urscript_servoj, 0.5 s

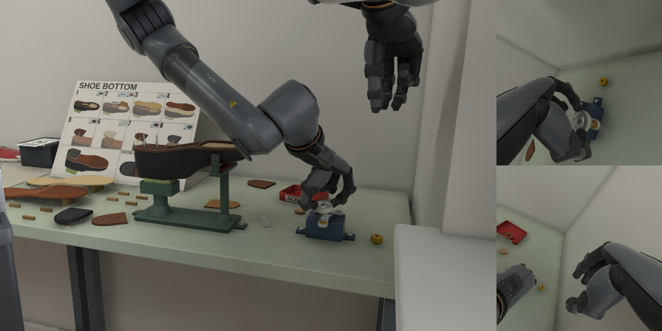R joints 9 47 -45 129 11 -71 50, 464 -123 273, -1 0 -100, 97 23 -1, 32, tips 17 22 124, 26 71 125, 6 71 124, -13 40 66. L joints 33 14 -91 78 -7 -78 93, 441 -27 75, 4 25 -97, -100 2 -4, 16, tips 17 -23 108, 26 -68 109, 6 -45 64, -14 -43 57. Torso joints 872. Camera -98 -533 338, 57 78 -25, 81 -59 1
servoj([0.1496, 0.8188, -0.7869, 2.2495, 0.1897, -1.2385, 0.8661]) # right
rq_move(169) # right
set_thumb([0.017, 0.022, 0.124]) # right
set_index([0.026, 0.071, 0.125]) # right
set_middle([0.006, 0.071, 0.124]) # right
set_ring([-0.013, 0.040, 0.066]) # right
servoj([0.5788, 0.2504, -1.5867, 1.3529, -0.1138, -1.3633, 1.6269]) # left
rq_move(211) # left
set_thumb([0.017, -0.023, 0.108]) # left
set_index([0.026, -0.068, 0.109]) # left
set_middle([0.006, -0.045, 0.064]) # left
set_ring([-0.014, -0.043, 0.057]) # left
set_torso([0.872])

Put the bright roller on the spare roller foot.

servoj([0.1519, 0.8179, -0.7863, 2.2455, 0.1931, -1.2369, 0.8647]) # right
set_middle([0.006, 0.071, 0.125]) # right
set_ring([-0.013, 0.041, 0.066]) # right
servoj([0.5667, 0.2065, -1.6020, 1.2459, -0.1258, -1.3012, 1.6536]) # left
rq_move(251) # left
set_thumb([0.018, -0.028, 0.106]) # left
set_index([0.025, -0.060, 0.106]) # left
set_ring([-0.013, -0.042, 0.057]) # left
